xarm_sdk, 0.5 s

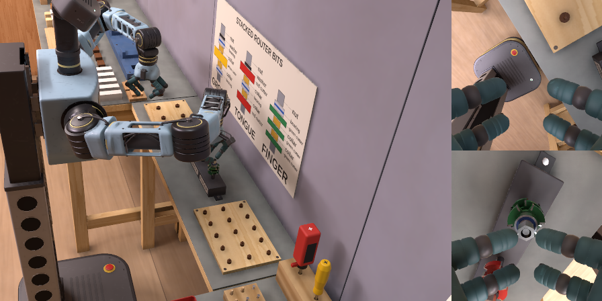R 454 -110 101, 0 0 -100, -88 -47 0, 13, tips 19 -14 109, 19 15 109, -19 14 109, -19 -14 109. L 310 202 175, -2 2 -100, 86 -51 -3, 31, tips 19 23 109, 19 -24 109, -19 -23 109, -19 23 109. Base. Camera 6 -1347 1044, 31 76 -57, 94 -32 9
right.set_servo_cartesian([454.3, -109.9, 101.4, 179.9, 0.0, -61.7])
right.set_gripper_position(98)
right.move_thumb(18.6, -14.4, 109.1)
right.move_index(18.6, 14.7, 108.8)
right.move_middle(-18.6, 14.1, 108.8)
right.move_ring(-18.6, -14.1, 108.9)
left.set_servo_cartesian([310.0, 201.6, 174.9, -178.3, -0.1, 59.3])
left.set_gripper_position(236)
left.move_thumb(18.6, 23.5, 108.9)
left.move_index(18.6, -23.8, 109.1)
left.move_middle(-18.6, -23.2, 108.7)
left.move_ring(-18.6, 22.8, 108.6)
base.move(0.0, 0.0, 0.0)

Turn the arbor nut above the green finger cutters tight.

right.set_servo_cartesian([454.6, -109.4, 101.7, 179.8, 0.0, -60.3])
right.set_gripper_position(24)
right.move_thumb(18.6, -9.3, 109.1)
right.move_index(18.6, 9.7, 108.8)
right.move_middle(-18.6, 9.1, 108.8)
right.move_ring(-18.6, -9.1, 108.9)
left.set_servo_cartesian([310.0, 201.5, 174.9, -178.2, -0.2, 59.3])
left.set_gripper_position(235)
left.move_thumb(18.6, 23.9, 108.9)
left.move_index(18.6, -23.7, 108.7)
left.move_middle(-18.6, -23.5, 108.8)
left.move_ring(-18.6, 22.7, 108.8)
